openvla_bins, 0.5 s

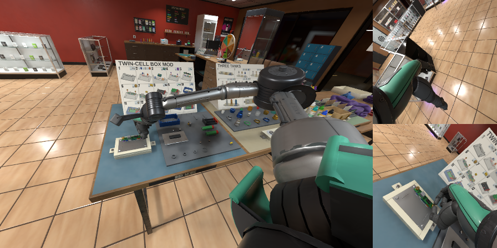R -188 48 526, -13 78 61, -60 -55 58, 0, tips 18 36 106, 19 56 108, 7 44 72, -10 41 65, -21 40 59. L -550 45 29, -9 81 59, 95 25 -20, 96, tips 15 12 123, 21 -106 124, 4 -106 125, -13 -107 122, -28 -104 102. Base. Head -40 30. Camera 400, 9 -81 -59

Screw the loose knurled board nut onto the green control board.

128 128 128 128 128 128 9 121 126 128 134 131 127 128 128 128 128 128 128 128 128 128 128 128 128 128 128 128 255 128 128 128 128 128 128 128 128 128 128 128 128 128 128 128 128 128 128 128 128
